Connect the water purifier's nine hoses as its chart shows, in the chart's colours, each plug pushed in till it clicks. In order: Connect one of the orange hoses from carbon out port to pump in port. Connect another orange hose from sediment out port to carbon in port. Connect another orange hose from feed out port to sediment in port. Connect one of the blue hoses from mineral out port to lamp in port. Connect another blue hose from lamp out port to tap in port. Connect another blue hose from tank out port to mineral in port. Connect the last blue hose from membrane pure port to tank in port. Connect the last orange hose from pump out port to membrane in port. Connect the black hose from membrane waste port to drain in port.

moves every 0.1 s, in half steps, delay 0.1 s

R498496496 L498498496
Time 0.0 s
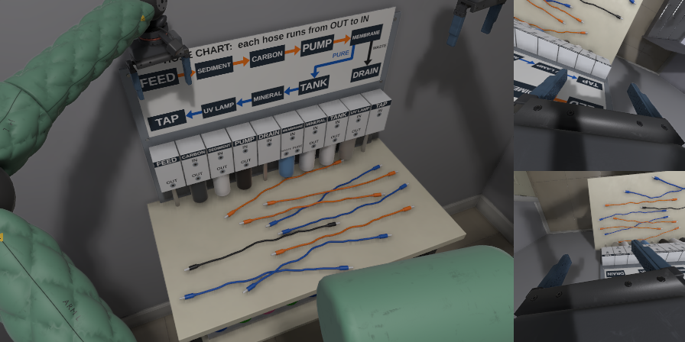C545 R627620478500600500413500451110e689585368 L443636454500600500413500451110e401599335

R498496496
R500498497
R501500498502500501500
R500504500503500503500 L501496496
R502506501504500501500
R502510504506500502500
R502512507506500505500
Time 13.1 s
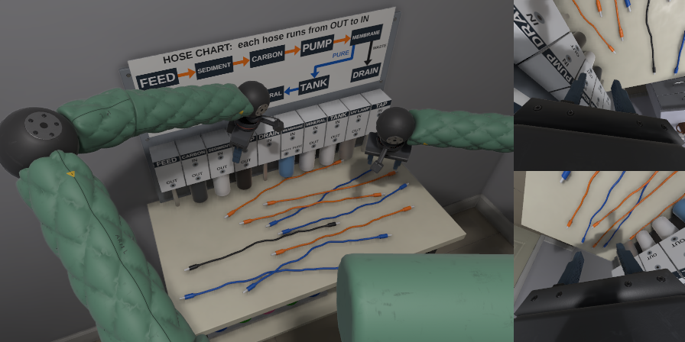C545 R585707458513593535407500536061e698650405 L484701460477596514477509403046e415602367

R466542532507516498500 L494574479502464507500e530524540
R464542532505516497500 L494572482502464507500e523540544
R464540532505516497500 L493570487502466507500e506564546
R465540531505516497500 L490572490502466507500e511566547
R466540532505516497500 L491570492502464507500e522558546
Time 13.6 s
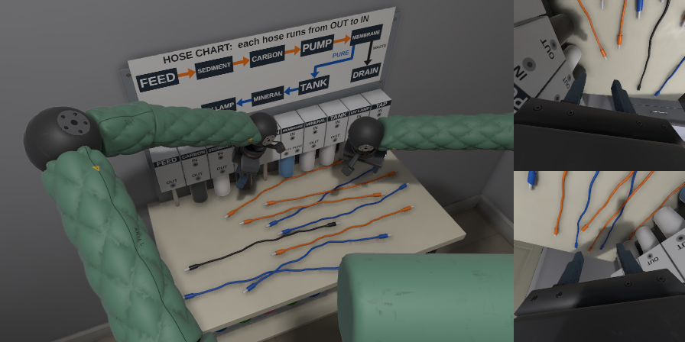C545 R576719468522590537414500550061e683651417 L482722456467594507510510401046e418612376

R468538530507516498500 L493566497502464510500e512576546
R468538530507516498500 L490566500501466508500e508584545
R466540532505516497500 L489568501499466507500
R466542532505516497500 L487568503499464507500
R470534527504514498500 L491558505499468507500
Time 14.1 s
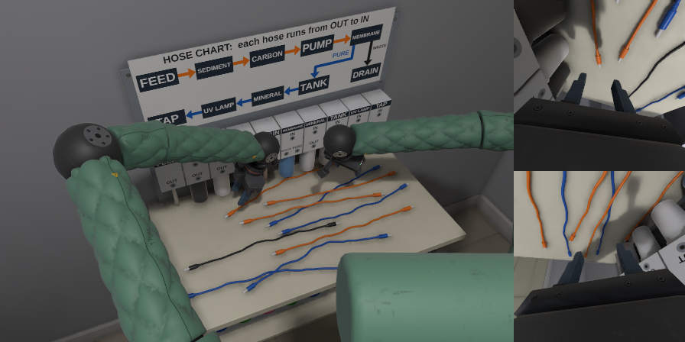C545 R567731478530588537423500563061e668655427 L480742457459591494542513410046e422628386

R474528523503512497500 L491548505501474506500e512568530
R480520515503510497500 L493534502500482503500e501566521
R485512509503506500500 L493524499500486500500e494558513
R492504504 L497508500e501540511
R498498499500500500500
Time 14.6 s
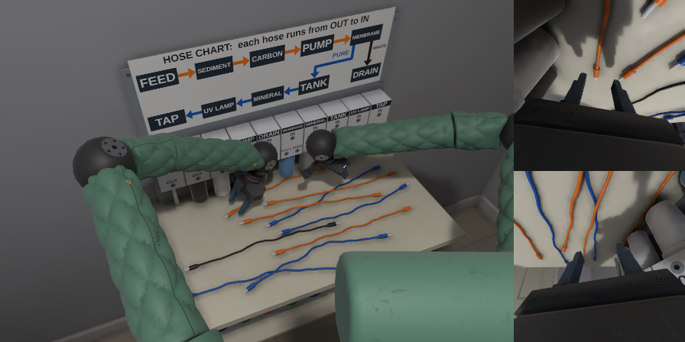C545 R562739483535587536429500570061e661658431 L478753458459590485559514420046e421639389

R500496497 L501496498
hold
hold
hold
hold
R501496498 L498496496
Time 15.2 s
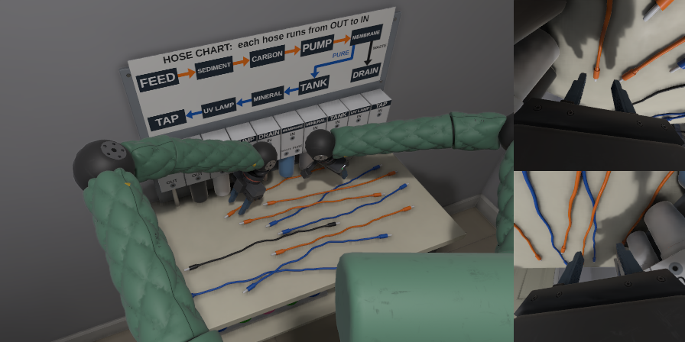C545 R562739483535587535429500570061e660658432 L478753458459590486558514420046e422639389

hold
hold
hold
L487514494498498499480
L476528491497496500500
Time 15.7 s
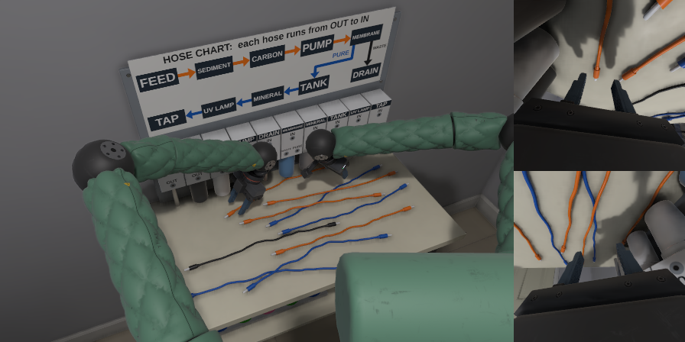C545 R562739483535587536429500570061e661658431 L478753458459590485558514420046e421640389

R497498497 L479532494
L493526497497498497500
L506516489489500491500
L512506482483500486500
L510504485486500489500
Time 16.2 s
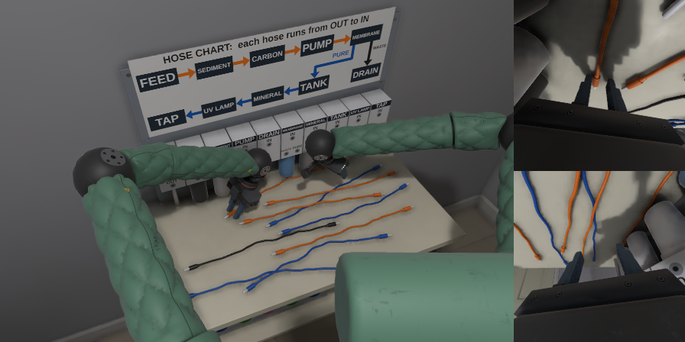C545 R562739483535587535429500570061e661658431 L476760456463590478560506420026e419646390

L503504493
L501504496
hold
L501504496500500500474
hold
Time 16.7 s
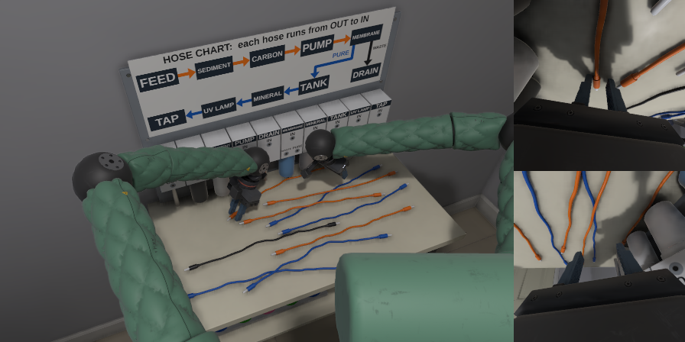C545 R562739483535587536429500570061e660658431 L476761455466590474560500420026e419647390

R498496499
hold
hold
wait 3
R497496497500500500490 L498488493
R494496498 L499472486
